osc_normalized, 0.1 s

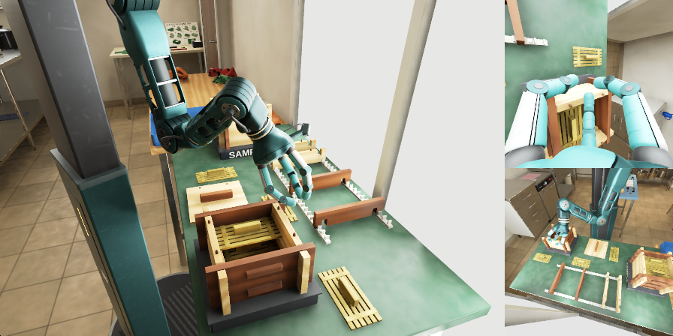R 166 -441 180, 1 -66 -75, -79 -46 40, 26, tips 0 -28 152, 15 9 152, -16 9 152. Base. Camera -263 -769 562, 58 64 -50, 73 -68 -2

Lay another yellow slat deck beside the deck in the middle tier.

[0.004, -0.130, -0.044, 0.144, -0.104, -0.215, 0.65, 0.000, 0.000, 0.000, 0.000, 0.000, 0.000, 0.000, 0.000, 0.000, 0.000, 0.000, 0.000]
